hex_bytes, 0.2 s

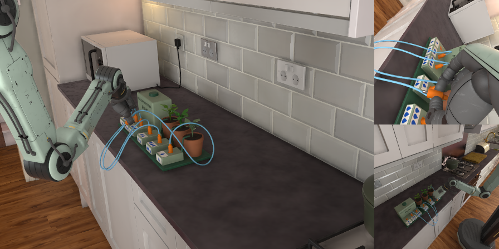R -234 560 1415, 37 91 18, -32 -5 94, 0, tips 22 42 128, 25 69 130, 8 54 76, -14 52 67. Base. Camera 711, -2 38 92, 100 6 0

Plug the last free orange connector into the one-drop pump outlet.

75FA3A7A67CF6527D7FFF800800800800800800800800800800800800800800800
